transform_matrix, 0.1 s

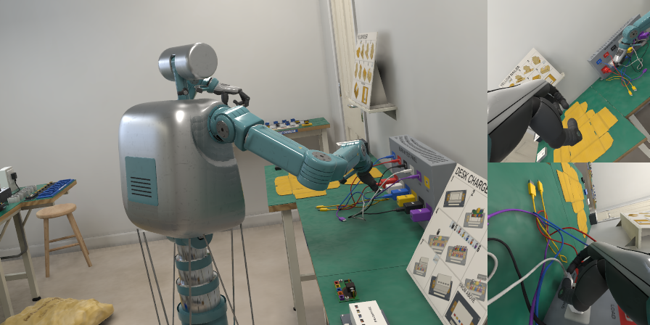R 517 -407 870, 39 -33 -86, 67 75 1, 4, tips 17 34 106, 19 60 108, 6 45 63. L 442 154 1172, 18 -18 -97, -69 68 -26, 13, tips 17 -28 107, 17 -67 108, 6 -44 74. Base. Camera -1052 -1556 1424, 64 74 -20, 73 -67 -15
right matrix: -0.637 0.665 0.390 0.517 0.577 0.747 -0.331 -0.407 -0.511 0.014 -0.859 0.870; gripper: 0.004; thumb: 0.017 0.034 0.106; index: 0.019 0.060 0.108; middle: 0.006 0.045 0.063
left matrix: -0.702 -0.689 0.183 0.442 -0.712 0.677 -0.184 0.154 0.003 -0.260 -0.966 1.172; gripper: 0.013; thumb: 0.017 -0.028 0.107; index: 0.017 -0.067 0.108; middle: 0.006 -0.044 0.074
base: 0.000 0.000 0.000

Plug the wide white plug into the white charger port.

right matrix: -0.631 0.672 0.389 0.518 0.591 0.740 -0.320 -0.408 -0.503 0.028 -0.864 0.870; gripper: 0.000; thumb: 0.018 0.044 0.102; index: 0.020 0.051 0.103
